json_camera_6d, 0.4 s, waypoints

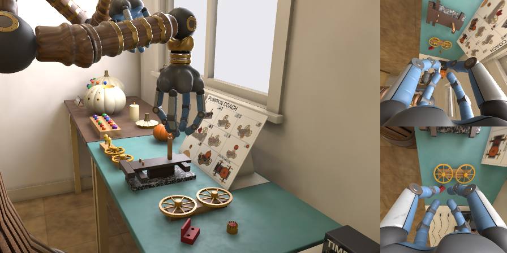R -30 4 902, -3 96 29, 96 11 -26, 33, tips 0 -27 179, 26 0 179, 0 26 179, -26 0 179. L -174 -280 1094, 34 94 -8, 4 7 100, 30, tips 0 25 179, 25 0 179, 0 -25 179, -25 0 179. Base. Camera 546, 3 -96 -29
{"right": {"position": [-0.030, 0.004, 0.902], "rotation": [0.284, -0.270, 0.920, 0.959, 0.105, -0.265], "gripper": 0.033, "thumb": [0.000, -0.027, 0.179], "index": [0.026, 0.000, 0.179], "middle": [0.000, 0.026, 0.179], "ring": [-0.026, 0.000, 0.179]}, "left": {"position": [-0.174, -0.280, 1.094], "rotation": [-0.940, 0.340, 0.013, 0.038, 0.066, 0.997], "gripper": 0.030, "thumb": [0.000, 0.025, 0.179], "index": [0.025, 0.000, 0.179], "middle": [0.000, -0.025, 0.179], "ring": [-0.025, 0.000, 0.179]}, "base": [0.000, 0.000, 0.000]}

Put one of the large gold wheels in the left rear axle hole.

{"right": {"position": [-0.031, 0.010, 0.903], "rotation": [0.284, -0.270, 0.920, 0.958, 0.106, -0.265], "gripper": 0.033, "thumb": [0.000, -0.027, 0.179], "index": [0.026, 0.000, 0.179], "middle": [0.000, 0.026, 0.179], "ring": [-0.026, 0.000, 0.179]}, "left": {"position": [-0.131, -0.197, 1.085], "rotation": [-0.870, 0.417, 0.263, 0.396, 0.274, 0.876], "gripper": 0.030, "thumb": [0.000, 0.025, 0.179], "index": [0.025, 0.000, 0.179], "middle": [0.000, -0.025, 0.179], "ring": [-0.025, 0.000, 0.179]}, "base": [0.000, 0.000, 0.000]}
